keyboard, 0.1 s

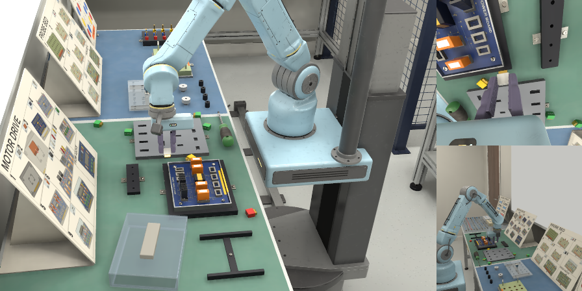R -114 789 1200, 3 98 -20, -99 0 -16, 19. Base. Camera 852, 2 54 84, 100 -4 0

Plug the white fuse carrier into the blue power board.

> d6 r3 s12 i6 j1 x19
